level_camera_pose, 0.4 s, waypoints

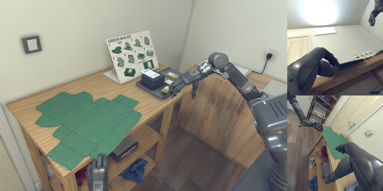R 232 487 734, -18 98 -5, -95 -19 -26, 96, tips 15 -12 123, 21 106 124, 4 106 125, -13 107 122, -28 104 102. L -105 667 497, -13 10 99, 2 99 -10, 0, tips 14 -40 123, 21 -52 125, 5 -52 124, -10 -42 56, -22 -41 51. Base. Camera 1531, 5 56 82, 100 -9 0
R558622433482598495405481474096t500500500i500500500m500500500r500500500l500500500 L474667374487510599502599490000t500500500i500500500m500500500r500500500l500500500 B500500500

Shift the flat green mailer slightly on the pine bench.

L474667374491511599502599489000t506466481i498518491m499515492r500499500
